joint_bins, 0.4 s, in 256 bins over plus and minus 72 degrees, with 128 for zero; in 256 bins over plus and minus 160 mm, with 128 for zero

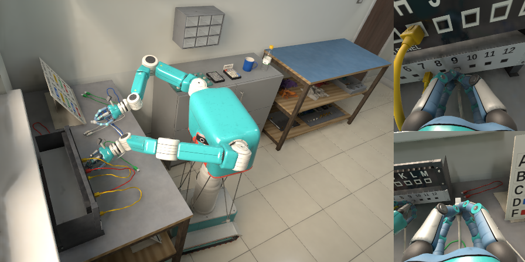R joints 91 66 -86 116 19 -58 -127, 627 -205 177, 93 13 -35, -18 -68 -71, 2, tips 0 -1 120, 6 0 123, 0 14 122, -16 0 122. L joints 107 9 -113 63 43 -65 -120, 692 7 81, 90 17 -39, 37 -77 52, 6, tips 0 1 122, 6 0 123, 0 -18 122, -12 0 122. Torso joints 292. Base. Camera 644 985 1164, -34 -68 -66, -93 33 14

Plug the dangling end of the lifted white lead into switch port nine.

128 128 128 128 128 128 128 0 128 128 128 128 128 128 128 128 128 128 128 128 127 128 128 124 128 130 126 0 128 128 128 128 128 128 128 128 128 128 128 128 128 128 128 128
